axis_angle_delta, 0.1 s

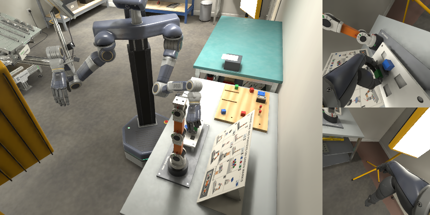R 348 -438 258, 0 0 -100, 100 0 0, 96, tips 15 -12 123, 21 106 124, 4 106 125, -13 107 122, -28 104 102. L 581 221 94, 21 27 -94, -82 57 -2, 22, tips 16 -29 125, 23 -66 125, 6 -65 126, -10 -43 56, -22 -42 51. Base. Camera 1328 -74 972, -73 11 -67, 18 98 -3

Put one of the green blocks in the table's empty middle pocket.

right position: 0.0 0.0 0.0; rotation: -0.70 -0.72 -0.06 0.1
left position: 0.0 0.0 0.1; rotation: -0.89 -0.42 -0.14 0.1; gripper: 0.8; thumb: 0.0 -0.1 0.0; middle: 0.0 0.0 0.0; ring: 0.0 0.0 0.0; little: 0.1 0.1 0.1
base: 0.0 0.0 0.0
